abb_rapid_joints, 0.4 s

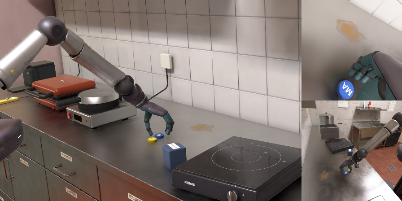R joints -47 59 -2 74 -51 20 73, 554 456 25, 2 1 -100, 95 31 2, 48, tips 15 15 124, 21 78 125, 4 78 125, -12 79 122, -27 81 109. Torso joints 773. Camera 929 -1368 648, -21 94 -26, 98 19 -9
MoveAbsJ [-47.3,59.0,-1.9,73.7,-51.3,19.9,73.4], vmax, fine, tool0;
g_MoveTo 48.0;
Set_thumb [15.3,15.1,123.8];
Set_index [21.0,78.2,125.3];
Set_middle [4.0,78.0,124.8];
Set_ring [-12.5,78.8,121.7];
Set_little [-27.4,80.7,109.3];
Set_torso [773.1];

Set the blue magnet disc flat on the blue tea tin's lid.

MoveAbsJ [-47.5,60.1,-2.3,73.6,-52.7,19.2,75.2], vmax, fine, tool0;
g_MoveTo 46.9;
Set_thumb [15.4,17.4,123.9];
Set_index [21.0,75.8,125.3];
Set_middle [4.0,76.1,124.9];
Set_ring [-12.5,76.2,121.7];
Set_little [-27.4,78.7,109.3];
Set_torso [774.2];
